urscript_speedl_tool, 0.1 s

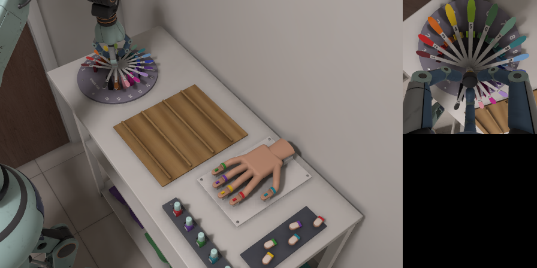R -277 956 1107, 0 100 1, 94 0 -35, 32, tips 0 -24 132, 21 12 132, -20 13 132. Base. Camera 1829, 0 77 64, 100 0 0

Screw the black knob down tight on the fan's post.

speedl(in_tool([0.000, 0.000, 0.000, -0.04, -0.01, -2.02]), a=5)
rq_move(197)
set_thumb([0.000, 0.000, 0.000])
set_index([0.000, 0.000, 0.000])
set_middle([0.000, 0.000, 0.000])
set_base([0.000, 0.000, 0.00])
